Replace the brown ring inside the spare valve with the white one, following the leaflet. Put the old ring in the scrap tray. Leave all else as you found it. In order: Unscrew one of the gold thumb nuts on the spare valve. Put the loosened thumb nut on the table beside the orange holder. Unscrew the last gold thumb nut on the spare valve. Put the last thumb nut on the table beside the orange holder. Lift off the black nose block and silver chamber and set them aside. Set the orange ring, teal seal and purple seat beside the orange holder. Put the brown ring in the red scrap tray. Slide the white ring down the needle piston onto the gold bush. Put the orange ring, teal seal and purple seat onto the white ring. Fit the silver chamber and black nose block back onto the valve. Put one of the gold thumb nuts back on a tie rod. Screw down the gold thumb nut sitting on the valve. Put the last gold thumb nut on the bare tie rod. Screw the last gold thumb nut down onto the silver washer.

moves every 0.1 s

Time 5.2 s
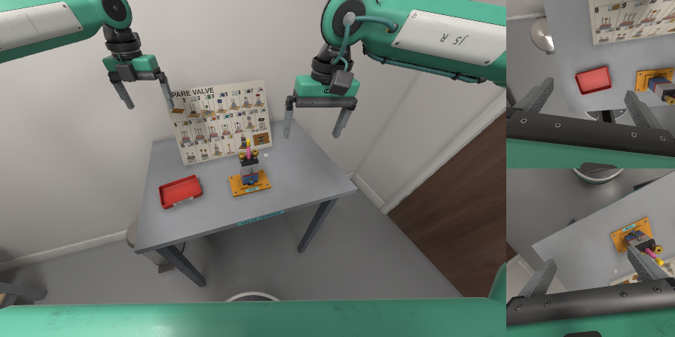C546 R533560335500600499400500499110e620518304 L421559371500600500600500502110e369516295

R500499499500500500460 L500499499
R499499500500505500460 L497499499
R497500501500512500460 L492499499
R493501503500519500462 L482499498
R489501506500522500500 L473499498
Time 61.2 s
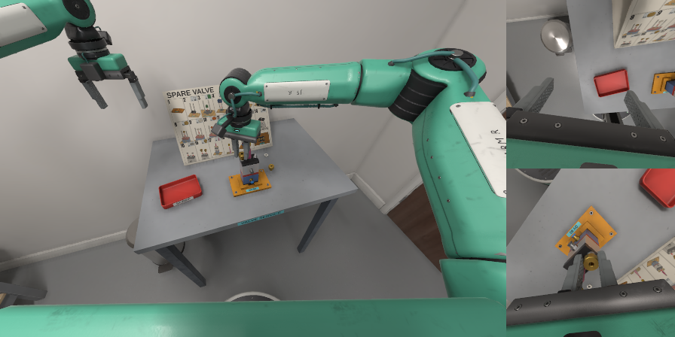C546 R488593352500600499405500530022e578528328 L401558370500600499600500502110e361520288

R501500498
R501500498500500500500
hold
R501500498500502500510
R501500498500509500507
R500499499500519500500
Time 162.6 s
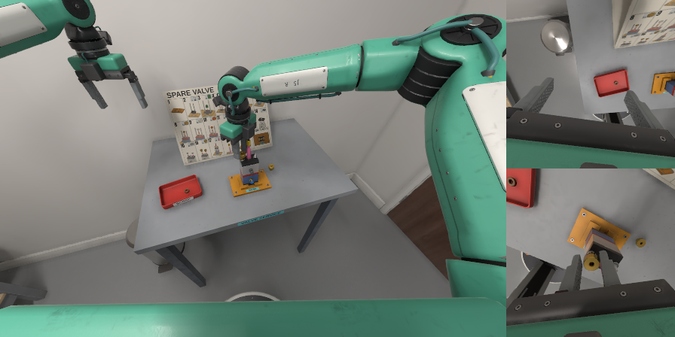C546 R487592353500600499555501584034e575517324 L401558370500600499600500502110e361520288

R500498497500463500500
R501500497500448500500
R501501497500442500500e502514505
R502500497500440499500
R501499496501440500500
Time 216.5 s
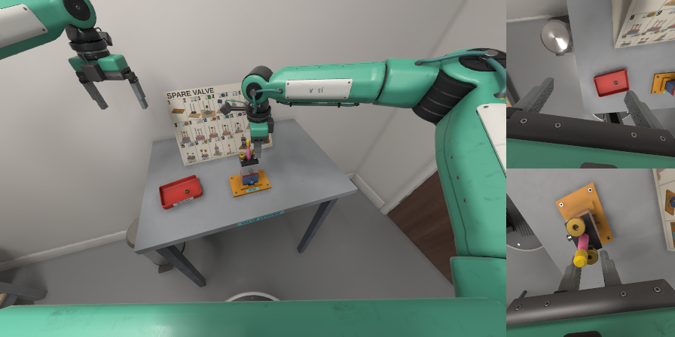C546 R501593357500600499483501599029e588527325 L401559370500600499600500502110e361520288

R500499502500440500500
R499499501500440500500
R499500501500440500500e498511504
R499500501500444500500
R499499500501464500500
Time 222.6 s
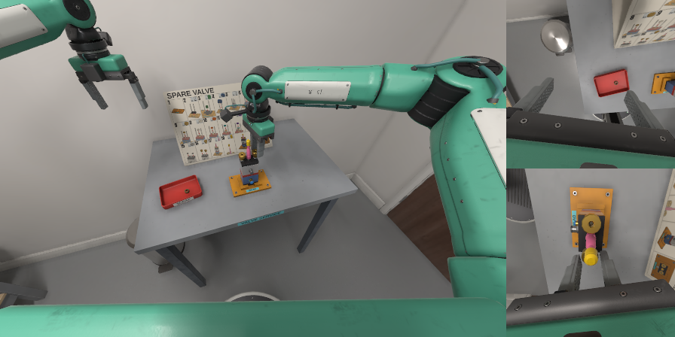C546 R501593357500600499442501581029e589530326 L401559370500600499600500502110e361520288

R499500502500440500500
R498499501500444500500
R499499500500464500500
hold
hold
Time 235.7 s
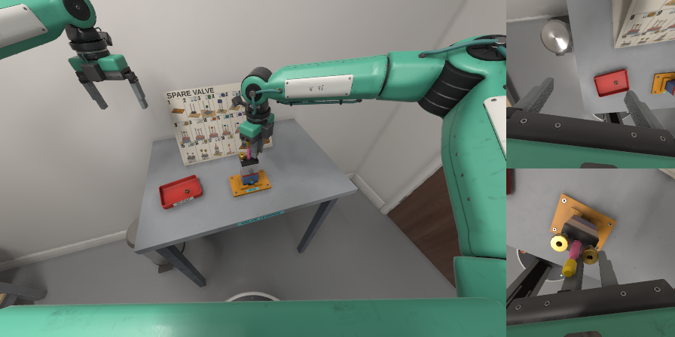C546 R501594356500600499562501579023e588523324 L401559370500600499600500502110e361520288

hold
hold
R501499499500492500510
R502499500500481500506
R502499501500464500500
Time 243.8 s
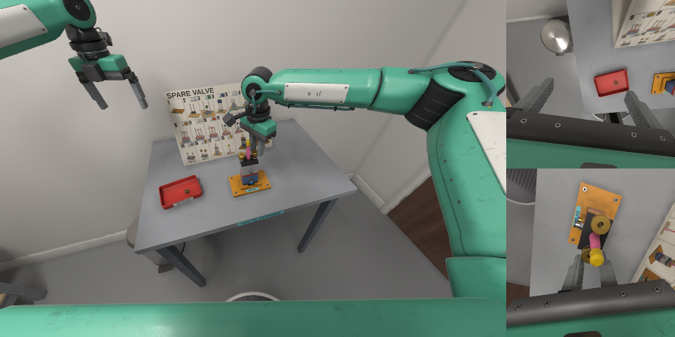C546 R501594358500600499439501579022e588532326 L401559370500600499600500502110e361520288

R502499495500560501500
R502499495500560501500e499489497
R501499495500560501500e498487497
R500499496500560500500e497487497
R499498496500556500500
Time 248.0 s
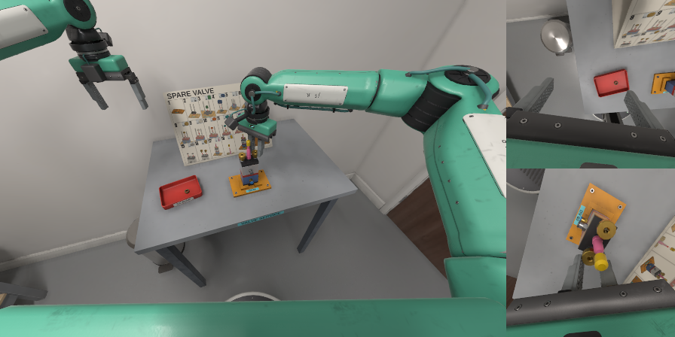C546 R500594357500600499421500562022e588533327 L401559370500600499600500502110e361520288

R501499498500521500500
R501499498500521500500
R502499498500521501500e499495499
R502499498500521501500
R501499498500521500500
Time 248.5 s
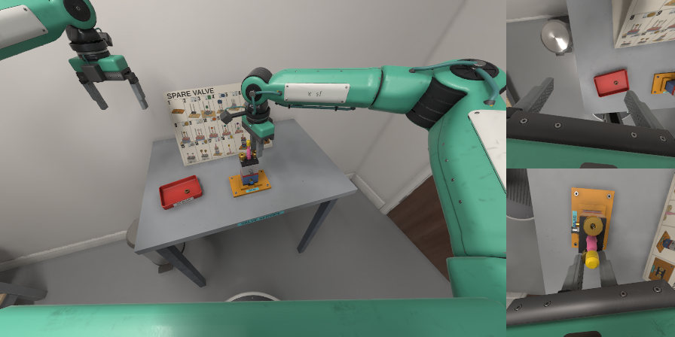C546 R500594357499600499451500587022e589531326 L401559370500600499600500502110e361520288

R501499498500521500500
R501499498500521500500
R501499498500521500500
R501499498500521500500
R501499498500521500500
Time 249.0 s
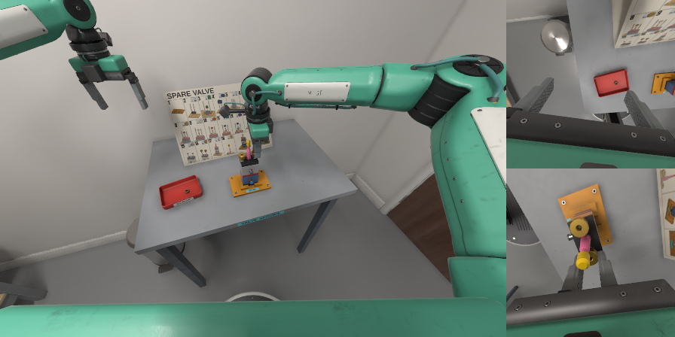C546 R500594357500600499488501599022e588529326 L401559370500600499600500502110e361520288

R501499498500521500500
R501499498500521500500
R501499499500518500500e498495499
R501499499500512500500
R501499499500508500500
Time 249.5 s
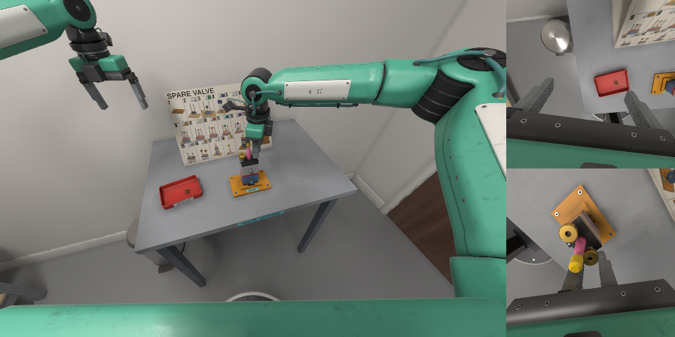C546 R500594356500600499521501598022e588527325 L401559370500600499600500502110e361520288

R501499499500508500500
R501499499500508500500
R501499499500507501500
R501499499500507501500
R501499499500507500500
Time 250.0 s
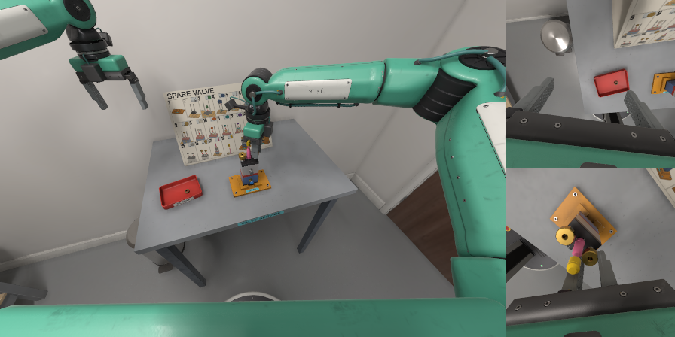C546 R500594356499600499534501594022e588526325 L401559370500600499600500502110e361520288

R501499499500506500500
R501499499500506500500
R501499499500506500500
R501499499500506500500
R501499499500505500500
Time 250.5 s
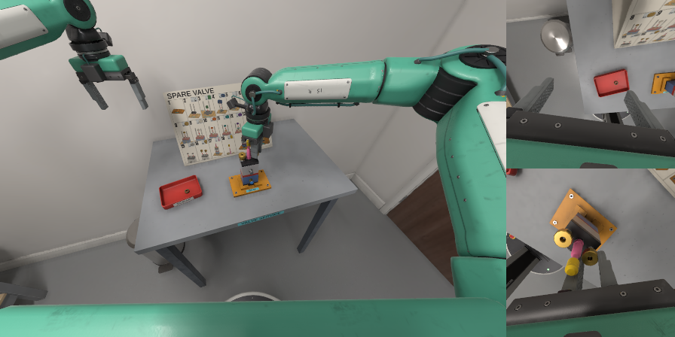C546 R500594356500600499543501590022e588526325 L401559370500600499600500502110e361520288

hold
hold
R501499499501501500540
R501499499501501500540
R501499499500500500540
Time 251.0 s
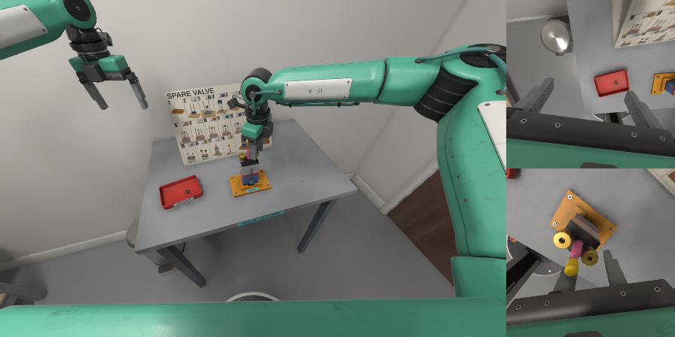C546 R500594356500600499545501589050e588526325 L401559370500600499600500502110e361520288

R501499499500500500520
hold
hold
R501498499
R501490499
R501480499
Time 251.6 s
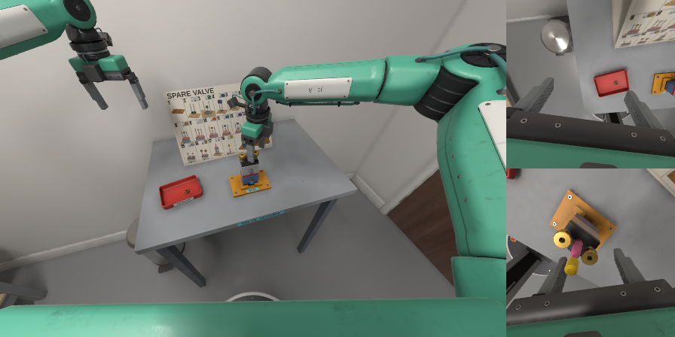C546 R500593356500600499545501589070e588525324 L401559370500600499600500502110e361520288

R501466498
R502456497
R505452491e502478490
R509455483e506478488
R513463472e515482486
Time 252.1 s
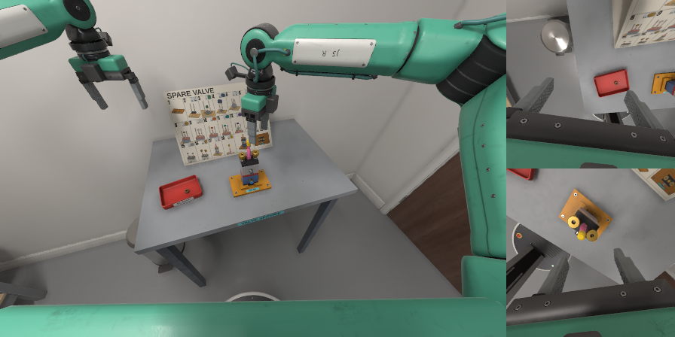C546 R502571353500600500545500589070e590515320 L401559370500600499600500502110e361520288

R517474466e520487486
R516484470e518491488
R511490478
R506496488499500500500
R502499496
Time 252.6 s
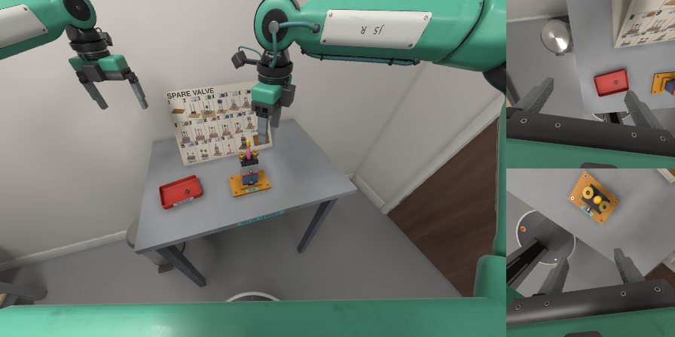C546 R508563341500600500545500589070e598510314 L401559370500600499600500502110e361520288

hold
hold
hold
hold
hold
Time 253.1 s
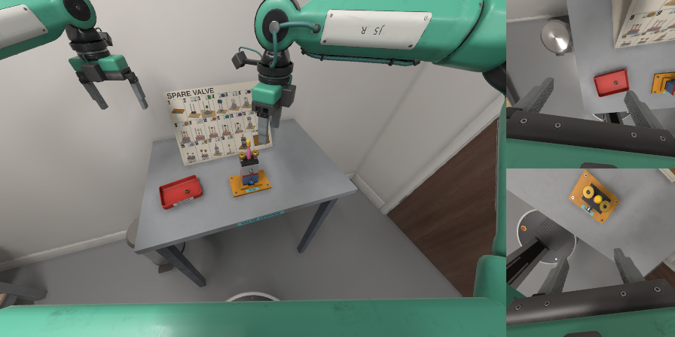C546 R508563340500600499545501589070e598510314 L401559370500600499600500502110e361520288

hold
hold
hold
hold
hold
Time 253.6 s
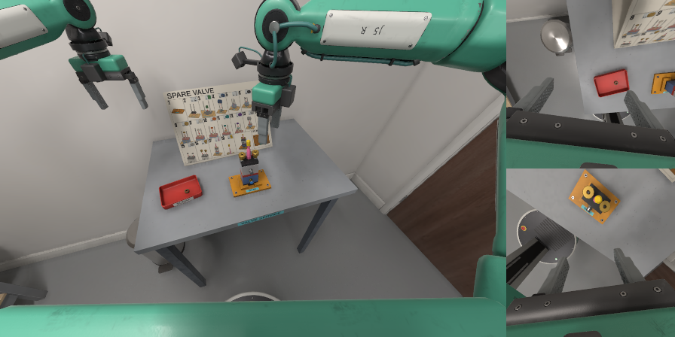C546 R508563340500600499545501589070e598510314 L401559370500600499600500502110e361520288

done
